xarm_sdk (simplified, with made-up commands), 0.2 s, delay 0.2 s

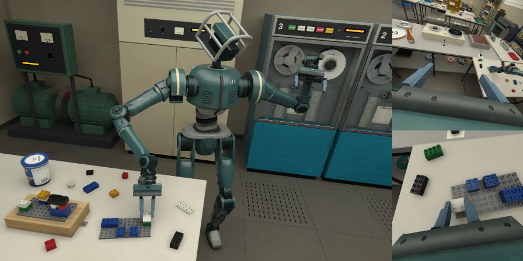R 550 -377 50, 61 -5 -79, -8 -100 0, 30. L 330 356 513, 80 -42 -43, -45 -89 3, 110. Base. Camera 1333 -388 818, -87 20 -44, 19 98 7
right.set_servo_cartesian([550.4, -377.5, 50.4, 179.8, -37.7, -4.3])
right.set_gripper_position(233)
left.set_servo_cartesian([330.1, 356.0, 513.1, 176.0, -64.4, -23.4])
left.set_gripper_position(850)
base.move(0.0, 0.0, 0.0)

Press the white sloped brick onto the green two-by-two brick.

right.set_servo_cartesian([550.6, -377.5, 35.0, 180.1, -37.1, -4.1])
right.set_gripper_position(1)
left.set_servo_cartesian([330.3, 356.0, 513.1, 175.9, -64.4, -23.4])
